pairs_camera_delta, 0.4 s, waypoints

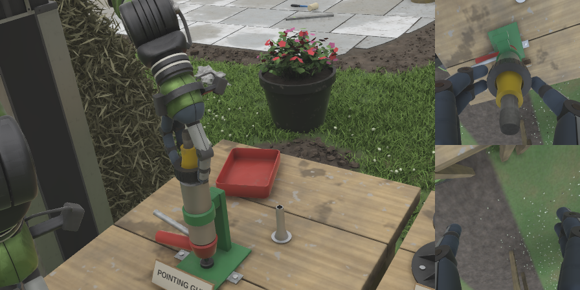R -196 201 540, 15 89 42, 60 25 -76, 126, tips 0 -75 146, 12 74 147, -12 74 147. L -44 30 814, 10 87 49, 51 38 -77, 57, tips 0 40 146, 12 -35 147, -12 -34 146. Camera 640, -11 -87 -48

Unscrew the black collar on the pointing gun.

R: position x=+0 y=+0 z=+0 | L: position x=+0 y=+0 z=+0 rotation rx=-4.1 ry=-31.7 rz=-18.1 grip=-22 thumb thumb_x=+0 thumb_y=-30 thumb_z=-8 index index_x=+0 index_y=+20 index_z=-5 middle middle_x=+0 middle_y=+20 middle_z=-5
